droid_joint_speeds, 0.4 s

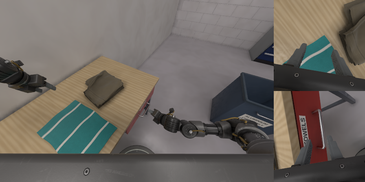R joints 35 42 -93 125 18 -61 -65, 420 -114 771, 62 36 -69, -32 -69 -65, 36. L joints 133 77 -125 121 -80 -5 -34, 447 507 1020, 33 8 -94, 23 -97 0, 61. Torso joints 728. Base. Head 0 52. Camera 125 0 1417, 62 0 -79, 0 -100 0

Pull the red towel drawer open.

[-0.32, -0.20, 0.03, -0.36, 0.61, 0.40, -0.30, 0.67, 0.00, 0.00, 0.00, 0.01, 0.00, 0.00, 0.01, 0.45, 0.000, 0.000, 0.000, 0.000, 0.00, 0.00]
